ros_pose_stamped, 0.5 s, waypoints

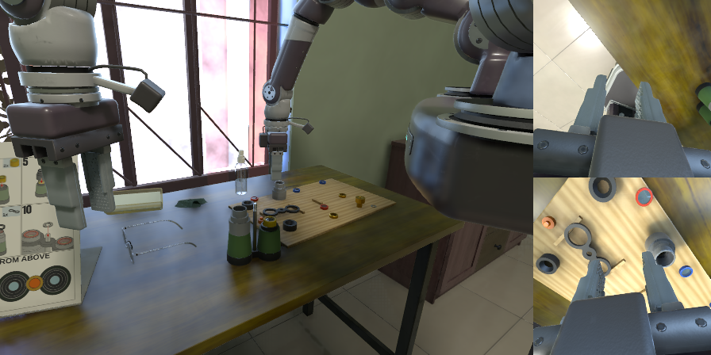R 494 -262 110, -1 1 -100, 56 -83 -1, 45. L 466 292 226, 0 0 -100, 25 -97 0, 36. Base. Camera 133 481 382, 44 -84 -33, -88 -47 3
right_pose: {position: {x: 0.4944, y: -0.2617, z: 0.1098}, orientation: {x: -0.956, y: -0.293, z: 0.002, w: 0.003}}
right_gripper: {position: 0.0455}
left_pose: {position: {x: 0.4659, y: 0.2923, z: 0.2259}, orientation: {x: 0.992, y: 0.128, z: -0.001, w: 0.002}}
left_gripper: {position: 0.0361}
base: {forward: 0.0000, left: 0.0000, turn_left: 0.000}

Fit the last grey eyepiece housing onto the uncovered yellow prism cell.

right_pose: {position: {x: 0.5069, y: -0.3253, z: 0.0874}, orientation: {x: -0.956, y: -0.293, z: 0.001, w: -0.002}}
left_pose: {position: {x: 0.4659, y: 0.2918, z: 0.2260}, orientation: {x: 0.992, y: 0.128, z: -0.001, w: 0.002}}
base: {forward: 0.0000, left: -0.0001, turn_left: 0.000}
